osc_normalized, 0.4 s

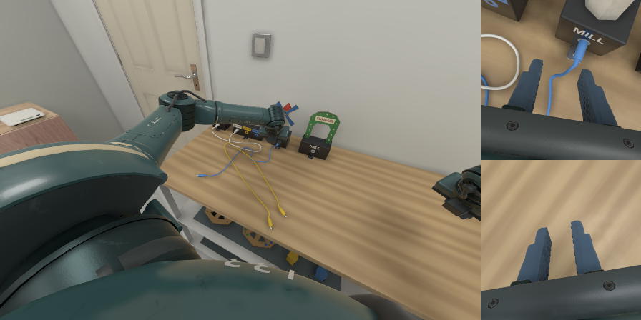R 634 -239 116, 52 -32 -80, -53 -85 -1, 24. L 652 326 70, 53 21 -82, 37 -93 0, 40. Base. Head 40 42. Camera 93 54 495, 57 48 -67, 64 -77 0

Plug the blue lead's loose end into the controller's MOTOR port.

[0.000, 0.000, 0.000, 0.000, 0.000, 0.000, 0.57, -0.308, 0.106, 0.065, -0.008, 0.000, 0.465, 0.28, 0.000, 0.000, 0.000, 0.000, 0.000]
